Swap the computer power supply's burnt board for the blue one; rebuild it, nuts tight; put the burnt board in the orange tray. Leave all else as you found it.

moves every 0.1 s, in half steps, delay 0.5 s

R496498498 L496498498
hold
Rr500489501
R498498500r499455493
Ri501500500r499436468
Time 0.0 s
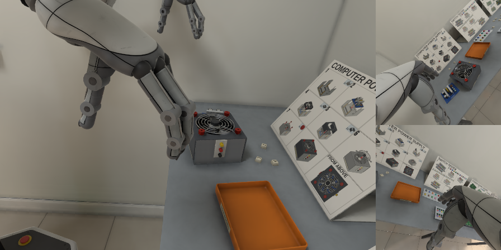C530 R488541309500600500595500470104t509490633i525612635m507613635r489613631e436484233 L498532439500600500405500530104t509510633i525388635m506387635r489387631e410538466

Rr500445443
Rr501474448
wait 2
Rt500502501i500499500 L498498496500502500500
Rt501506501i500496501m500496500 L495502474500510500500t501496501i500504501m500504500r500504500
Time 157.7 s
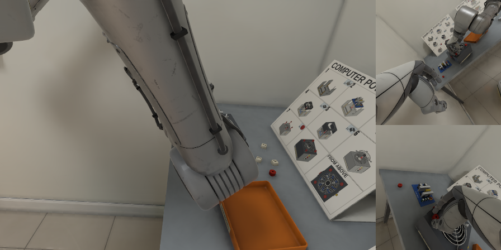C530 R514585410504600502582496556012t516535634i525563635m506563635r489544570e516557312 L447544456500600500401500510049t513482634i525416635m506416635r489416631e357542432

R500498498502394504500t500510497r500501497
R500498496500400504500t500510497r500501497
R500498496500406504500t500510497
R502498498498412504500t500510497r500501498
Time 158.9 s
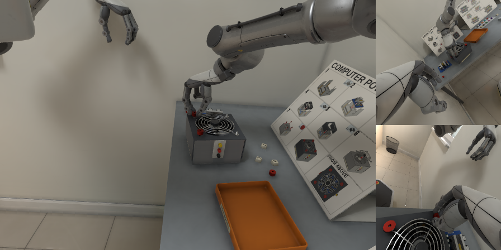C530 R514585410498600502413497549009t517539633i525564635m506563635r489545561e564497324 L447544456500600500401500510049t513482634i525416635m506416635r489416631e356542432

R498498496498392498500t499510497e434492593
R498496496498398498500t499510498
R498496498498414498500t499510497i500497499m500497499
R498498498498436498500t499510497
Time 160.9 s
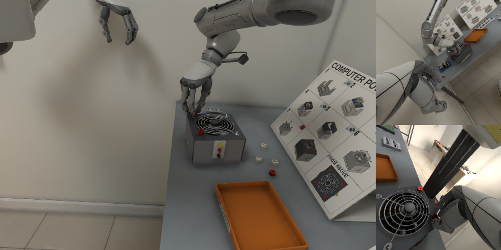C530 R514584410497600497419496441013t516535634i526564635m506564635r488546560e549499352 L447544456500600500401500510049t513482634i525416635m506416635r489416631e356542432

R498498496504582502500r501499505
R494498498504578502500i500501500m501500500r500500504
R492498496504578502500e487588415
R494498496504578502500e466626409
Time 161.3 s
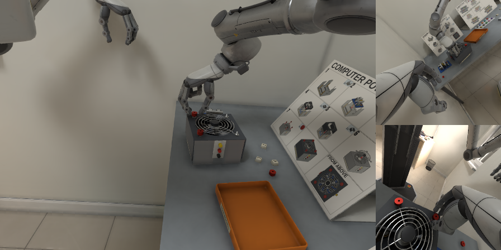C530 R514584410497600499401497514021t515531634i526568635m506569635r488545562e560498333 L447544456500600500401500510049t513482634i525416635m506416635r489416631e356542432

R498498496504586500500
R498498498504600498500e411660432
R498498500504608496500
R500500500502610496500
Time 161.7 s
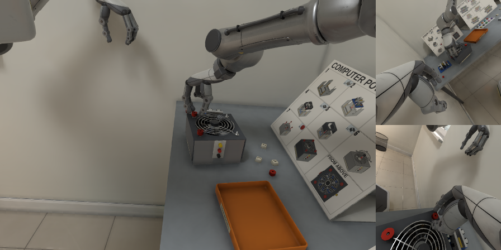C530 R515584410498600501428498570023t515531634i526570636m506570636r490543570e565498319 L447544456500600500401500510049t513482634i525416635m506416635r489416631e356542432

R498498500502608496500
R498500498502608496500
R498500498500608496500e381572567
R498500498498608496500
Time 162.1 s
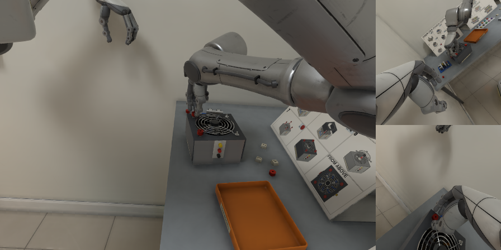C530 R514584410498600503482497598023t515531634i526570635m507570635r489543571e554526303 L448544456500600500401500510049t513482634i525416635m506416635r489416631e356542432

R496498498498578496500
R496498498498536496500
hold
hold
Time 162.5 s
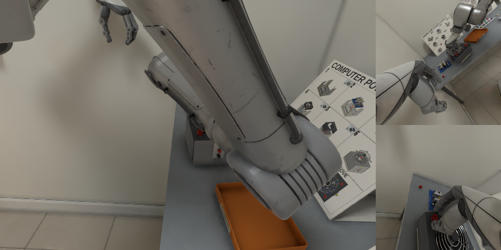C530 R514584410501600504556496583023t515531634i526570635m507570635r489543571e530550305 L447544456500600500401500510049t513482634i525416635m506416635r489416631e357542432

hold
R500502498500498500500t500501500m500499500
R500504500500496500500t501504500i500497500m500495500
R500502498500494500500t501505500i500496500
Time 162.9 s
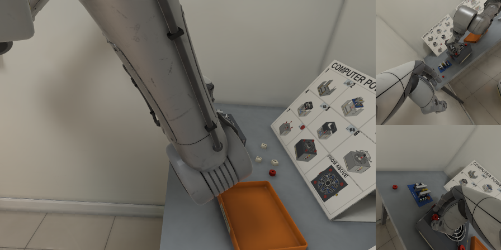C530 R514584410503600502591496542023t515531634i526570635m507570635r489543571e513558316 L447544457500600500401500510049t513482634i525416635m506416635r489416631e357542432

R500500498500494500500t501505500i500496500m500494500
R500498496500492500500t500499500i500496500m500495500
R500498496502484500500t500499500i500496500e522492489
R500498498502464500500i500496500
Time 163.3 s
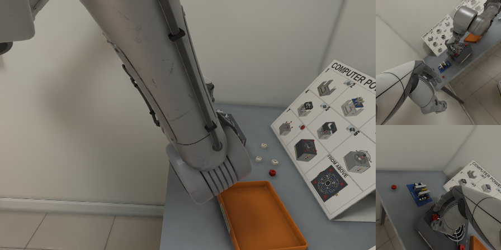C530 R514584410504600502591496542023t515531634i526570635m507570635r489543571e513558316 L447544456500600500401500510049t513482634i525416635m506416635r489416631e357542432

R502500498500442500500t500503499i500501500
R502498496500418500500t501508498i499499499m499496498r500500499e592452448
R500498496500402502500t501512497i499498499m499495498r500500497
R502498496502394502500t501512497i499496499m499495497
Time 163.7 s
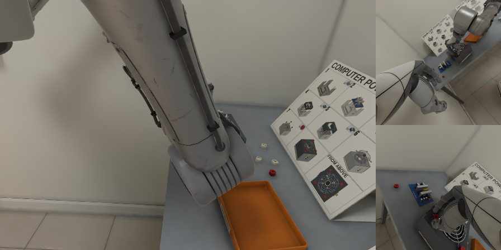C530 R514584410504600502589496546015t516534635i526566635m507563636r489543571e514557315 L447544456500600500401500510049t513482634i525416635m506416635r489416631e356542432

R500498498502394504500t501511497r500500497e613396471
R500496498502394504500t500510497i500495499m500495498r500500497
R500496498500394504500t500510497r500500497
R500496498500400504500t500510497r500500497
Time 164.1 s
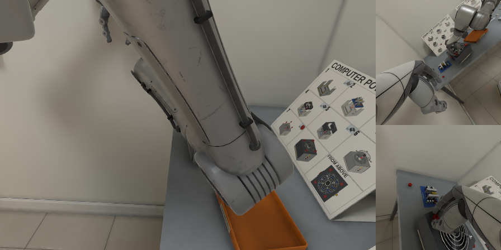C530 R514585410504600503564495577013t516534634i525564635m507561636r489543571e527552307 L447544456500600500401500510049t513482634i525416635m506416635r489416631e357542432

R500496498500408504500t500510497i499496498r500501497
R500498498500414504500t500510497r500501497
R502498498500420502500t500509497r500501497e520386601
R504498498498424500500t499509498
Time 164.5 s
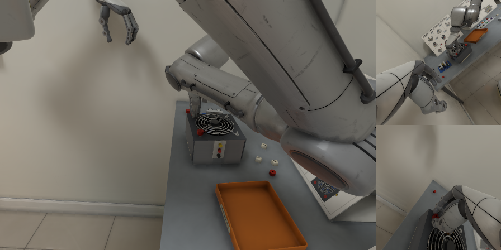C530 R514585410501600504494496600010t516536634i525563635m506560635r489543567e550532301 L448544456500600500401500510049t513482634i525416635m506416635r489416631e356542432

R500498498498416500500t499507498i498493498r500501498
R498496498498402502500t499507498m500494497
R498496498498394502500t499507498r500502499
R498498498496392502500t499508498
